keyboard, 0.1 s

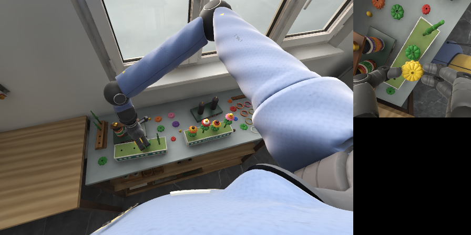R -207 739 356, -1 100 0, 64 1 -77, 44, tips 0 -34 158, 15 33 160, -15 32 160. Base. Head -15 55. Camera 1652, 0 82 57, 100 0 0

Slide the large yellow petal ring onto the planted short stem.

> d6 f2 w6 x15
